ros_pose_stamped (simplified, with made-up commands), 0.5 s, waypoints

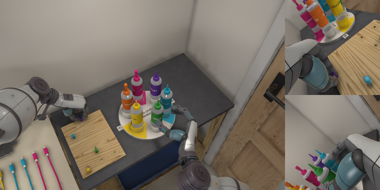R 579 45 962, 83 51 -20, 52 -85 0, 63, tips 21 16 153, 34 99 154, 9 99 154. L 727 400 832, -2 0 -100, -19 98 0, 0, tips 21 -44 153, 24 -72 154, 9 -54 81. Base. Camera 129 215 1757, 58 -10 -81, -18 -98 -1
right_pose: {position: {x: 0.5790, y: 0.0454, z: 0.9618}, orientation: {x: -0.747, y: -0.210, z: -0.607, w: 0.174}}
right_gripper: {position: 0.0627}
right_thumb: {thumb_x: 0.0210, thumb_y: 0.0162, thumb_z: 0.1531}
right_index: {index_x: 0.0337, index_y: 0.0992, index_z: 0.1540}
right_middle: {middle_x: 0.0093, middle_y: 0.0994, middle_z: 0.1541}
left_pose: {position: {x: 0.7266, y: 0.4003, z: 0.8317}, orientation: {x: 0.095, y: -0.995, z: 0.001, w: 0.008}}
left_gripper: {position: 0.0000}
left_thumb: {thumb_x: 0.0210, thumb_y: -0.0443, thumb_z: 0.1528}
left_index: {index_x: 0.0244, index_y: -0.0719, index_z: 0.1544}
left_middle: {middle_x: 0.0088, middle_y: -0.0542, middle_z: 0.0812}
base: {forward: 0.0000, left: 0.0000, turn_left: 0.000}

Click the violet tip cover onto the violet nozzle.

right_gripper: {position: 0.0628}
right_thumb: {thumb_x: 0.0209, thumb_y: 0.0158, thumb_z: 0.1532}
right_middle: {middle_x: 0.0092, middle_y: 0.1001, middle_z: 0.1541}
left_pose: {position: {x: 0.7279, y: 0.3897, z: 0.8980}, orientation: {x: 0.095, y: -0.995, z: 0.001, w: 0.009}}
left_gripper: {position: 0.0004}
left_thumb: {thumb_x: 0.0229, thumb_y: -0.0552, thumb_z: 0.1497}
left_index: {index_x: 0.0260, index_y: -0.0616, index_z: 0.1508}
left_middle: {middle_x: 0.0088, middle_y: -0.0552, middle_z: 0.0796}
base: {forward: 0.0000, left: -0.0001, turn_left: 0.000}
